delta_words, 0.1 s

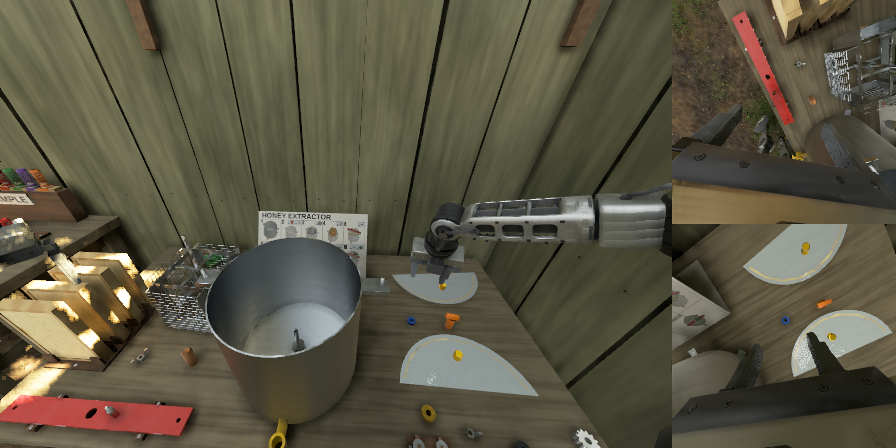R 248 442 438, 9 97 24, 94 0 -35, 62. L -542 317 262, 0 100 0, 64 0 77, 110. Base. Head -20 32. Camera 686, 0 53 85, 100 0 0

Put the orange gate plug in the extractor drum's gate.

R right 53 down 37 away 2 tipaway 1 ccw 2 L right 0 B500500500
